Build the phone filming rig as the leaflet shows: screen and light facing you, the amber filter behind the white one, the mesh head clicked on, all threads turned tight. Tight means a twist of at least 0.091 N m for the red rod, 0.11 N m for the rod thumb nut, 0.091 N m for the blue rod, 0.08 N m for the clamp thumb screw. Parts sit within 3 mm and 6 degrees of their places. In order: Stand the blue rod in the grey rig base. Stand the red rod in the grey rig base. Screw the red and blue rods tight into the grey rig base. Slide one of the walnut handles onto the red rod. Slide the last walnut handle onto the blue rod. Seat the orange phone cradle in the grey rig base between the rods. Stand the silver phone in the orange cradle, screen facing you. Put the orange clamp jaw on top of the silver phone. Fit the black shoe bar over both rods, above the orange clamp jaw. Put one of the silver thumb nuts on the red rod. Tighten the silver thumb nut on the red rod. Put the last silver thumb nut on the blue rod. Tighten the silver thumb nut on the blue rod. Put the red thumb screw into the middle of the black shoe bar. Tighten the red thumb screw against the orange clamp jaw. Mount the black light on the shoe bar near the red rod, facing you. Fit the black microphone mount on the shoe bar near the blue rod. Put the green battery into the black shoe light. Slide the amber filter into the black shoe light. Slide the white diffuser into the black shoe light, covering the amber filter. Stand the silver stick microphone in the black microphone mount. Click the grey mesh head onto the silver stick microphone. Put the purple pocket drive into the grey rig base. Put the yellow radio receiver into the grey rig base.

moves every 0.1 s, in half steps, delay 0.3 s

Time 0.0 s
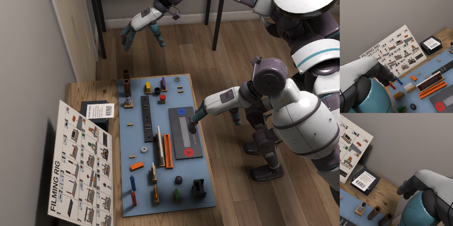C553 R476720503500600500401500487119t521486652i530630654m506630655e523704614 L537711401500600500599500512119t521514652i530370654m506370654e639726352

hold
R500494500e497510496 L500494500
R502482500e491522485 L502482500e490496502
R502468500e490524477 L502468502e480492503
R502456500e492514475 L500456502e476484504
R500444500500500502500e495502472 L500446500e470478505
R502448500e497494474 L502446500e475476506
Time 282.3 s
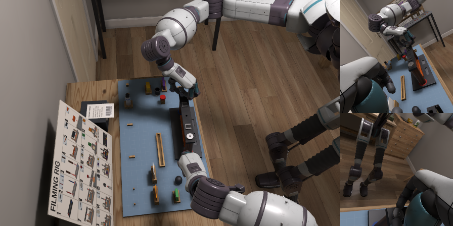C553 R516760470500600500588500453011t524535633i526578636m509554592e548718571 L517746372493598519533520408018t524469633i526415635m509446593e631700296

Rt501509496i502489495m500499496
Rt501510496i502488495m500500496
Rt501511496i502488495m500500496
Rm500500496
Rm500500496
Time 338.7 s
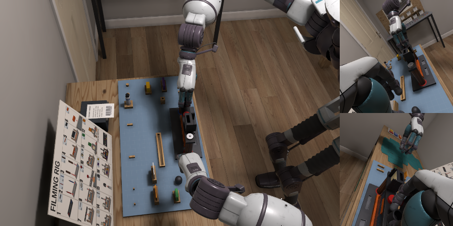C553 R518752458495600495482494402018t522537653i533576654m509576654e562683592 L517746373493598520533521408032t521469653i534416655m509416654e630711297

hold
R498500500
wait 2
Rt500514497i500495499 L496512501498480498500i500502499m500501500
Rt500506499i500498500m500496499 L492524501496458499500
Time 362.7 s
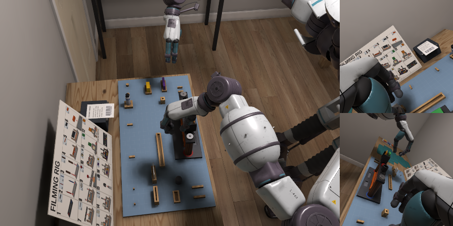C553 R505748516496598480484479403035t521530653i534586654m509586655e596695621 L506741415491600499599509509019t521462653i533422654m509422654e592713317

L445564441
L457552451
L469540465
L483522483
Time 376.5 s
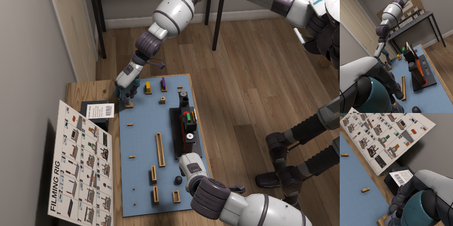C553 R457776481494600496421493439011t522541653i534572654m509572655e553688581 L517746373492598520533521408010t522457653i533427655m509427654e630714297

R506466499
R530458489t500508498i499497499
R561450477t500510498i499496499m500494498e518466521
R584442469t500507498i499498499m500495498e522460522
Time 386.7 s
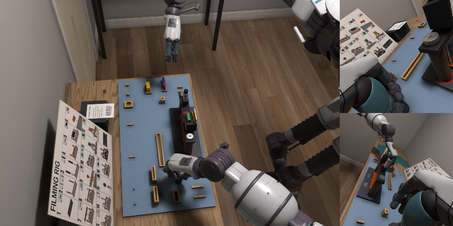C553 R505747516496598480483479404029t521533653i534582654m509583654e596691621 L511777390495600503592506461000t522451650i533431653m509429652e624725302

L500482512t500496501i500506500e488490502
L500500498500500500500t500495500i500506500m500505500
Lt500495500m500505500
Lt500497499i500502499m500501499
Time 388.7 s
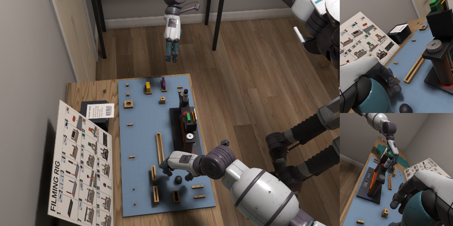C553 R505747516496598479483479404029t521533653i534582654m509583654e596691621 L510775389494600502592506460046t521475653i534409655m509409654e624725301

L502526500t500501500i500499500
Li500499500
hold
Lt500499500i500502500m500502500
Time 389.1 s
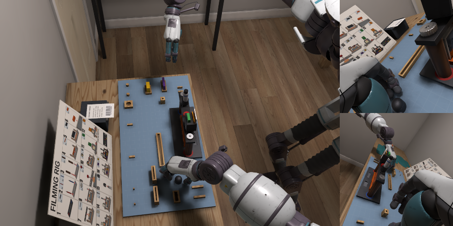C553 R505747516496598480483479404029t521533653i534582654m509583654e596691621 L510784389495600502592506461040t522472653i534411655m509411654e624728302

L498500500t500495500i500505500m500505500
Li500505500
Lt500496500i500505500m500505500
Lt500496500i500505500m500505500
Lt500496500i500505500m500505500
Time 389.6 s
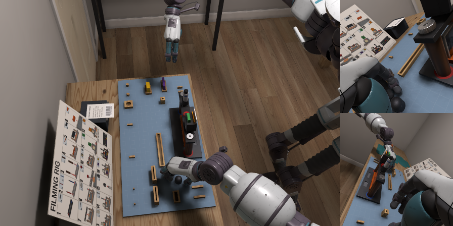C553 R505747516496598480483479404029t521533653i534582654m509583654e596691621 L510785390495600502592506461038t522471653i534412655m509413654e624728302

Lt500496500i500505500m500505500
Lt500496500i500505500m500505500
Lt499496500i500505500m500505500
Lt499501500i500506500m499500500
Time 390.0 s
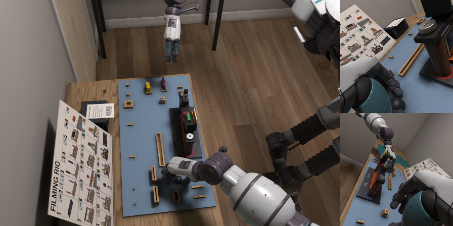C553 R505747516496598480483479404029t521533653i534582654m509583654e596691621 L510785390495600502592506461026t522466653i534419655m509420654e624728302

Lt500495499i499502499m499503499
Lt501488497i499504498m499505498
Li499503498m500505498
hold
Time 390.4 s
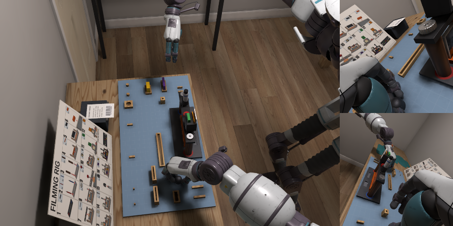C553 R505747516496598479483479404029t521533653i534582654m509583654e596691621 L510785390495600502592506461021t521465654i534424655m509423655e624728302

Lt501489497i499506499m500506498
hold
hold
L500480500
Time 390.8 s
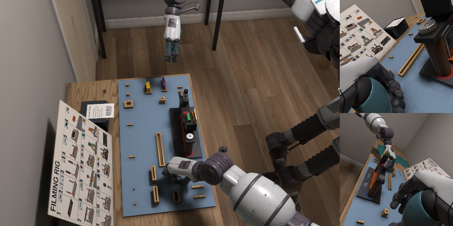C553 R505747516496598480483479404029t521533653i534582654m509583654e596691621 L510785390495600502592506461019t522463653i534423654m509424655e624728302

L500462500
L500466500t501488497i499506498
Lt501489497
hold
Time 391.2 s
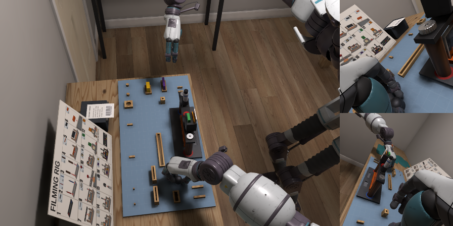C553 R505747516496598480483479404029t521533653i534582654m509583654e596691621 L510783390495600502592506461019t522463653i534424655m509424655e624727302

Li499505498
L500496502
L503476518
L504450536
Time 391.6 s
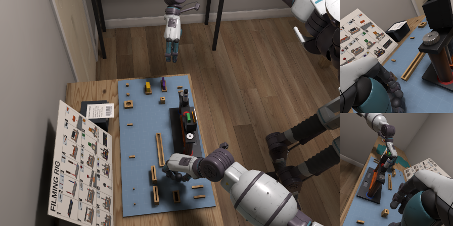C553 R505747516496598479483479404029t521533653i534582654m509583654e596691621 L510779390495600502592506460019t522463653i534424655m509424655e624726302

L503428552t501488497i499506498
L505416562t501489498e456480514
L506410566500500500500t501488497e448476517
L505410564t502486496m500506497e445476522
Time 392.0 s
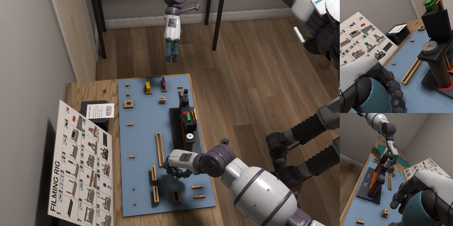C553 R505747516496598480483479404029t521533653i534582654m509583654e596691621 L511774393494600502592506461019t522463653i534424654m509424655e622725302

L505412564t502485496i499507498m500507497e443480524
L505408564t502484496e438474529
L506412568t501489498i499506499m500505498e433470534
L507418574t501489497
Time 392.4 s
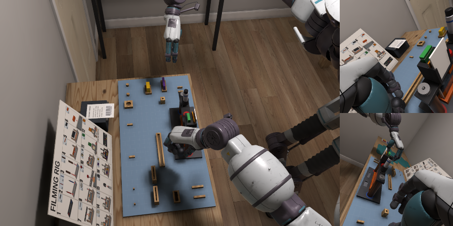C553 R505747516496598480483479404029t521533653i534582654m509583654e596691621 L512756406494600502592506461018t522463653i534424654m509424655e612721306

L507436586
L509456598
L509470606e418486567
L509478608t501487497m499506498e421484571
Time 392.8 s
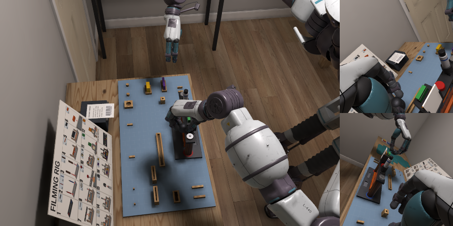C553 R505747516496598480484479404029t521533653i534582654m509583654e596691621 L513737421494600502592506461019t522463653i534424655m509424654e598716313

L511480606t501486496i499507497m499507497e425486572
L511484600t501484496i499508497e432490573
L507496576m500508497e451496557
L505510550m500507497
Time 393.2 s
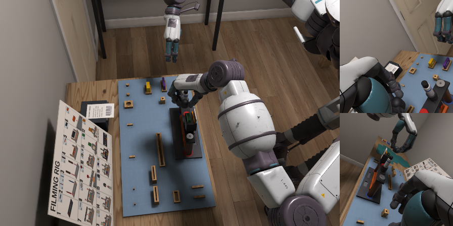C553 R505747516496598480484479404029t521533653i534582654m509583654e596691621 L515730442494600502592506461019t522463653i534424655m509424655e582712326

L502512522
Lt501489497i499505498m500505498
hold
hold
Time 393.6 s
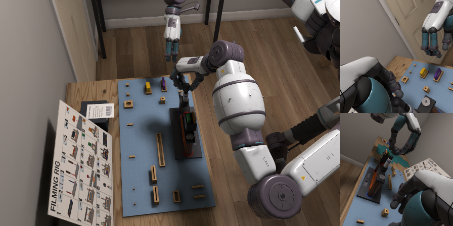C553 R505747517496598479483479404029t521533653i534582654m509583654e596691621 L518729460495600502592506460018t522462653i534424654m509424654e570712340

Li499506499
L500504500502500500500
L500508498
L500512498502502498500
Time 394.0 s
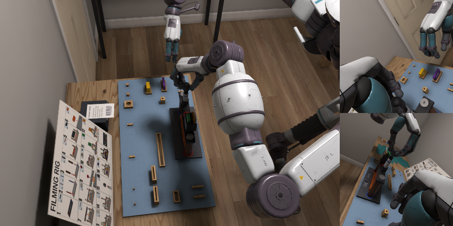C553 R505747516496598480484479404029t521533653i534582654m509583654e596691621 L517729459494600502592506461018t522463653i534424654m509424654e570712339

L500512498
L500512500500500500500
L500512500
L500512500
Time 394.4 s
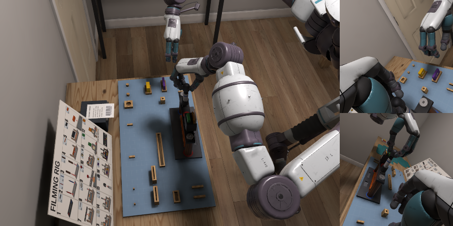C553 R505747516496598479483479404029t521533653i534582654m509583654e596691621 L517731459495600503592506460018t522462653i534424655m509424654e571713339

L500514500t501488497m500506498
L500518500t501486497i498507498m500507498
L500518500t501485495i498508497
L500500500
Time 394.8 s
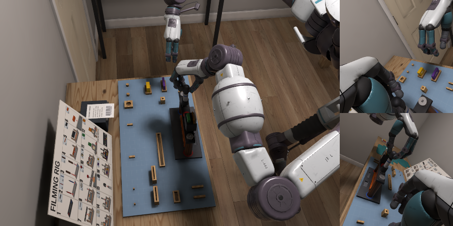C553 R505747516496598479483479404029t521533653i534582654m509583654e596691621 L517733459495600503592506460018t522462653i534424655m509424654e572715339

hold
Lt502485496m499507497
hold
hold
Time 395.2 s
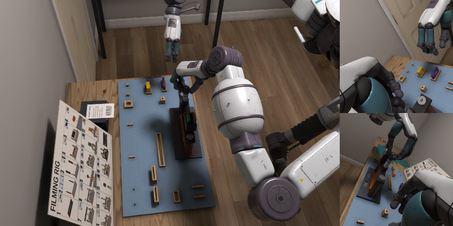C553 R505747516496598480483479404029t521533653i534582654m509583654e596691621 L518734459495600503592506460018t522462653i534424654m509424655e572715339

hold
hold
L500506498t502481495i499509497m500508497
L500510498i498510497m500509496
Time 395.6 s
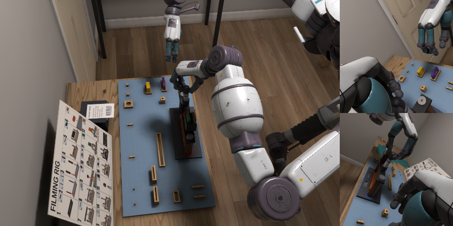C553 R505747516496598480483479404029t521533653i534582654m509583654e596691621 L517734459495600503592506460018t522462653i534424654m508424654e571715339

L500512500t502479494i498511497m500510496
L498514500t502477493i498512497m500511496
L498514500t502474491i498513495m500512495
L498516498t502473491i498514495
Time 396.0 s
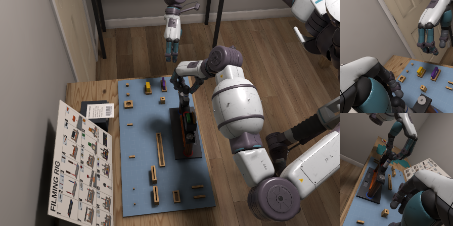C553 R505747516496598479484479404029t521533653i534582654m509583654e596691621 L518734459495600503592506460017t522462653i534424654m508424654e572715339

Lm499513495
hold
L498516500
hold
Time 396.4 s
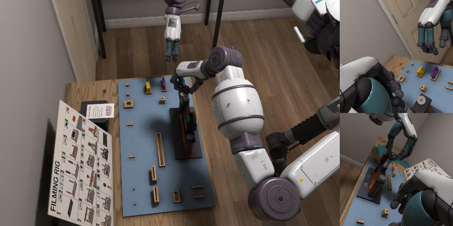C553 R505747516496598479483479404029t521533653i534582654m509583654e596691621 L517735459495600504592506460017t522462653i535425654m509424654e572716339

hold
L500512498
L500514498
L498516500
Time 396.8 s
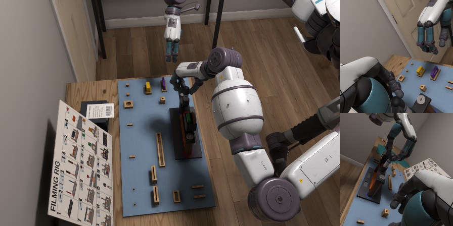C553 R505747516496598480483479404029t521533653i534582654m509583654e596691621 L517735459495600503592506460016t522461653i535425654m508424654e572717339

hold
hold
hold
Rt500499500i499503501m500499500
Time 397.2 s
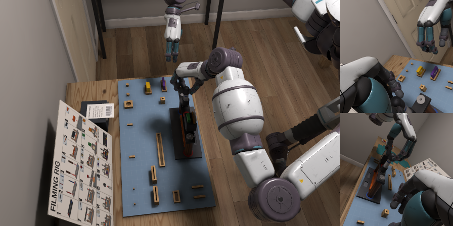C553 R505747516496598480484479404029t521533653i534582654m509583654e596691621 L518736460495600504591506460016t522461653i535425654m508424654e572717339

Rt500489502i498515503m499491495
Rt500473503i497531503m498477473
Rt501464501i494535500m499475454
Rt501466497i491528496m502483453
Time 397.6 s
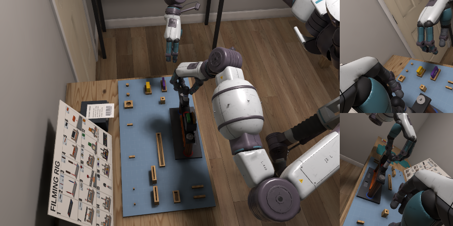C553 R505747516496598480484479404030t521533653i534584655m509582654e596691621 L518736460495600503591506460016t522461653i535425654m508424654e572717339

Rt501478495i493518495m501496468
Rt500489497i494510497m500500485
Rm500500494
Rm500499497
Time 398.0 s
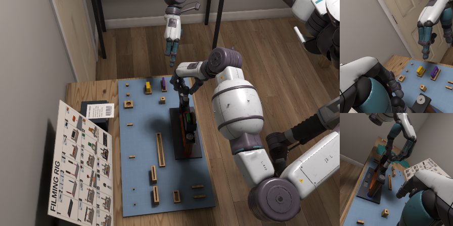C553 R505747516496598480483479404075t522493654i526623655m508554604e596691621 L517736460495600503591506460016t522461653i535425654m508424654e572717339

hold
hold
hold
R493522493506494511500t500501500i500492502 L498506498
R485546486514488524500t500504501i500488502 L498500498t502480494i497510497m500510496
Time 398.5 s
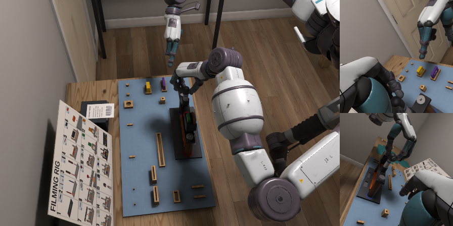C553 R505747516496598480483479404086t522486652i522630653m508554593e596691621 L517736460495600503591506460016t522461653i535425654m508424654e572717339

R482566479518484533500t500508501i500487501 L498500498t501493498i499504499m500503499
R480576479519482541500t500510501i500489500 Lt500501500i501500500m500500499
R482578479518480546500t500511500i500490500e486510492 L500500500i501500500m500499500
R484574480516480544500t500510500i500494500e489508494 Li500499500
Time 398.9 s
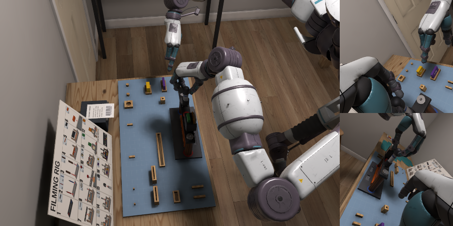C553 R503753515486598485491484402078t522489652i522620655m508554593e595692620 L517735459495600503592506460017t522462653i534424654m508424654e572716339

R487560484513484536500t500510500i500494500e493508497 L500500500t500500499m500499500
R490548490509488527500t500506500i500495500 L500494500t500502500i499497500m500497500
R493524493505494515500t500505500 L500468498t500507500i499492500m500492500
R498510498501498506500t500505500 L501444492500502500500t499509501i499490500m500491500
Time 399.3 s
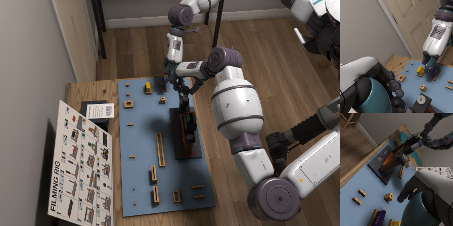C553 R498769511459591493508496400059t522502653i522609654m508554593e592694618 L517735459495600503592506460021t522464653i535423655m508423655e572716339

Rt500502500i500498500 L502438463500510502500t499505500i499494500
Rt500505500i500494500m500500498 L502454429501520504500m501498500e550482436
R502498498t500502500i499500500m500501500 L500482398503526504500t500499500e580500411
Ri500502500m500500501 L500510386505530503500e599518403
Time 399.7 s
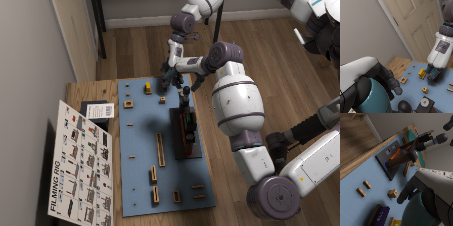C553 R496773510451587494512500401049t522509653i522604654m508554593e591696618 L517727458495600503591506459036t522471653i534414655m508414654e571713339

L501530382505530505500
L502536386505530505500
L501538388505530503500
L501536388505530503500
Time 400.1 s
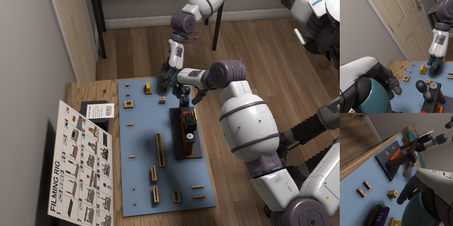C553 R496773509450587494512500401047t522512653i521603655m508554593e591696618 L517725437492600506581510442037t521471653i534413655m509413654e586713323

L500536386505530503500e593508451
L500538384505530503500e582506461
L498538385504530501500e570506469
L500540386504530501500e559508477
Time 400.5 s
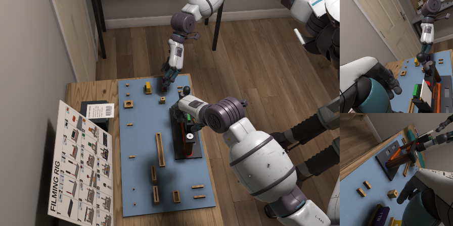C553 R496773510450587494512500401047t522512653i522604654m508554593e591696618 L517732414490599511566515426037t521471653i534413655m509413654e608718307

L499536391504528501500
L500536394502528502500
L499530413502524502500
L499522435502518500500
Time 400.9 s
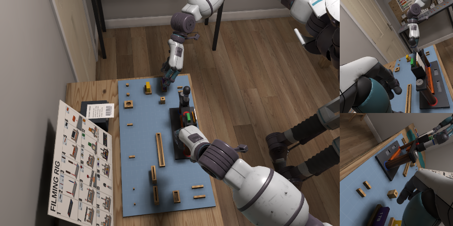C553 R496773510450587494512500401047t522512653i522604654m508554593e591696618 L517740390490598517548519414037t521471653i534413655m509413654e624719300

L500514465
hold
hold
hold
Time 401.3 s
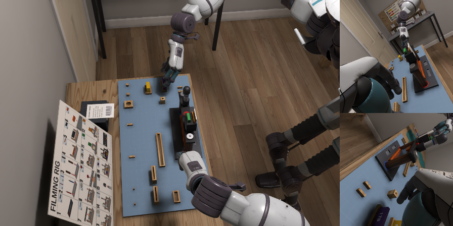C553 R496773510451587494512500401047t522512653i522604654m508554593e591695618 L517745373492597521534522408037t521471653i534414655m509413654e629722299

hold
hold
R500522500t500502500i500498500 L500500500
R498542500t499506500i500494500m500500498
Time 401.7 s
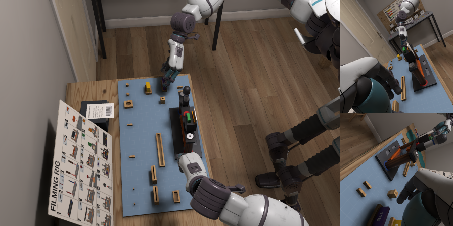C553 R496773510451587494512500401047t522512653i522604654m508554593e591695618 L517746373492598520534521408037t521471653i534414655m509413654e629722299

R498550500t500502500i500498500m501500500
R498542500
R502526500m500500501
R502508500t500499500
